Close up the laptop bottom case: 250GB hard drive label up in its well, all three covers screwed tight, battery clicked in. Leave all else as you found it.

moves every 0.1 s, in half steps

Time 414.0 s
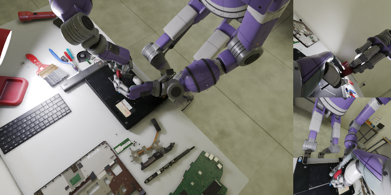C564 R487660357499600497600501493013t515532623i524560625m505560624r490543556e446594426 L485673357421502561561505579009t516469624i521446625m504446625r491466599e599643372

R498506502498610496500e489498593
R500506502498604496500
R502506502498598496500t503518494i498488496m500493497e509524573
R504506502498598496500t503516495i498489496m501494498e531566575
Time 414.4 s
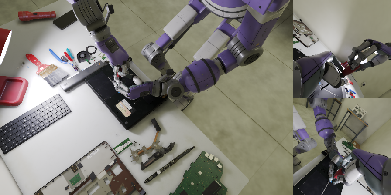C564 R487660357499600497567498426013t515532624i524560626m505560625r490543556e445596443 L485673357421502561561505579009t516469624i521445625m504446625r491466599e599643372

R502508502498598496500t502515495m501495498e548588565
R500508502498604496500e555588548
R498506502498606498500e558582522
R498506500498614498500t503520493i497488496m499493497
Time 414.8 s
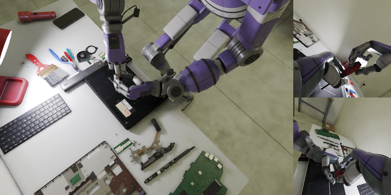C564 R487660358500600497501497400014t515531624i524560625m507560625r490543556e455613452 L485673357421502561561505579009t516469624i521445625m504446625r491466599e599643372

R498506500498616498500t503523492i497487495m499492496
R500506500498616496500t504524491i497486495m499491496e582588446
R500506500500616496500t504525491
R500506500500608498500i498485494m500491496
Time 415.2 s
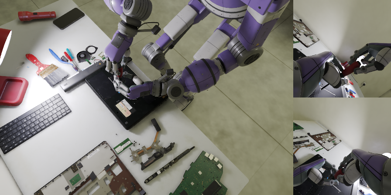C564 R487660357500600495434497425013t515532623i523560625m506559624r490543556e472631443 L485673357421502561561505579009t516469624i521445625m504446625r491466599e599643372

R502504502502570500500
R502504502502528500500t503523491
Rt503521493i497486495m500492497
Rt503520493i497487495m500493497
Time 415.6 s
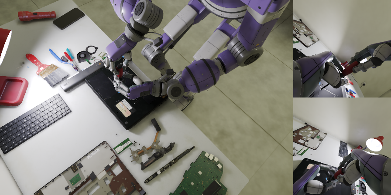C564 R487660357500600495409498458013t515532624i525560625m506560625r490543556e480636436 L485673357421502561561505579009t516469624i521445625m504446625r491466599e599643372

R500500500500500500500t503519494i497488496m500494498
hold
hold
hold
R500504500t503516495i497489496m500494497
